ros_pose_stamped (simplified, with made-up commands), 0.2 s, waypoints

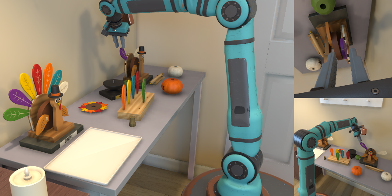R 696 -251 230, 1 -46 -89, 100 2 0, 22. Base. Camera 109 1137 556, 28 -88 -37, -95 -31 2
pose: {position: {x: 0.6962, y: -0.2507, z: 0.2301}, orientation: {x: 0.679, y: 0.695, z: -0.166, w: 0.168}}
gripper: {position: 0.0220}
base: {forward: 0.0000, left: 0.0000, turn_left: 0.000}

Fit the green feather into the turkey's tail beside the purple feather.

pose: {position: {x: 0.6687, y: -0.2134, z: 0.2555}, orientation: {x: 0.683, y: 0.714, z: -0.112, w: 0.106}}
gripper: {position: 0.0222}
base: {forward: 0.0001, left: 0.0002, turn_left: 0.000}
